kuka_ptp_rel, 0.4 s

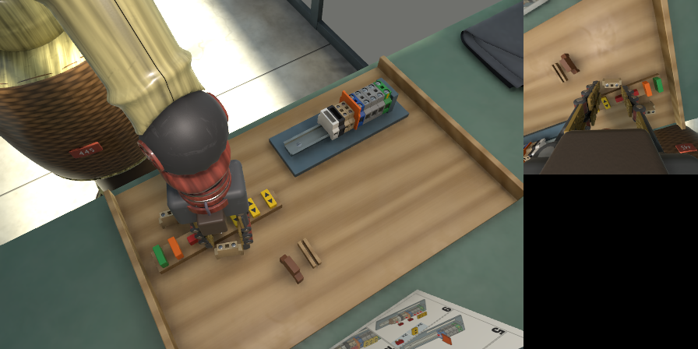R joints -25 17 39 93 1 31 34, 511 224 88, 0 0 -100, -17 -99 0, 44. Torso joints 261. Camera 738 235 644, -48 12 -87, 33 94 -5

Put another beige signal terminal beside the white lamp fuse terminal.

PTP_REL {A1 0.04, A2 1.31, A3 1.09, A4 -0.16, A5 0.05, A6 -2.12, A7 -0.06}
